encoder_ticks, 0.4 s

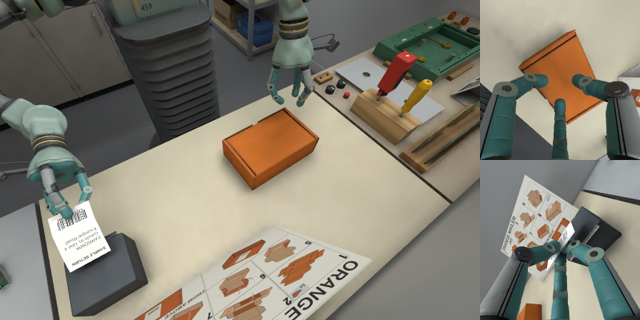R joints 71 75 -97 113 -12 -51 -54, 604 -427 140, 99 -4 -16, -16 1 -99, 0, tips 0 -7 147, 6 4 146, -6 4 146. L joints 105 26 -102 85 -117 93 32, 612 136 176, 26 1 -97, 97 2 26, 39, tips 0 28 147, 24 -14 146, -24 -14 146. Torso joints 360. Base. Camera 922 -230 578, -46 30 -84, 55 84 1
2851,2901,943,3330,1907,1471,1430,0,0,-7,147,6,4,146,-6,4,146,3247,2348,884,3017,718,3111,2413,39,0,28,147,24,-14,146,-24,-14,146,360,0,0,2048

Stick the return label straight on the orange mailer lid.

2845,2906,948,3339,1893,1462,1443,0,0,4,141,-7,-4,138,6,-3,138,3247,2348,884,3016,718,3111,2413,40,0,28,146,24,-14,146,-24,-14,146,360,0,0,2048
